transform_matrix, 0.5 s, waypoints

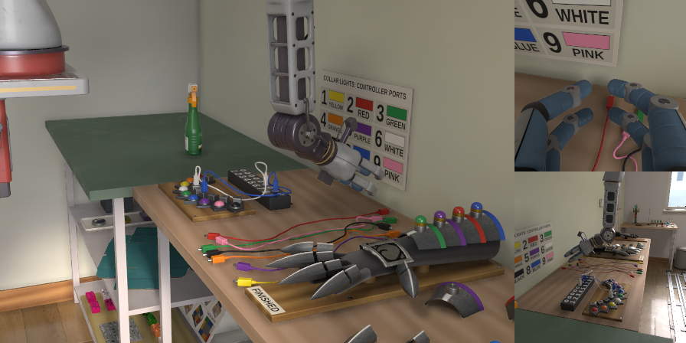R 825 -54 78, 83 21 -53, 23 -97 -2, 17, tips 18 -16 147, 18 16 146, -18 17 147, -18 -16 146. Base. Camera 81 -1144 451, 39 88 -26, 92 -40 1
matrix: 0.515 0.232 0.825 0.825 0.108 -0.973 0.206 -0.054 0.850 -0.017 -0.526 0.078; gripper: 0.017; thumb: 0.018 -0.016 0.147; index: 0.018 0.016 0.146; middle: -0.018 0.017 0.147; ring: -0.018 -0.016 0.146
base: 0.000 0.000 0.000

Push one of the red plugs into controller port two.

matrix: 0.404 0.253 0.879 0.838 0.110 -0.967 0.228 -0.065 0.908 0.004 -0.419 0.053; gripper: 0.016; thumb: 0.018 -0.017 0.147
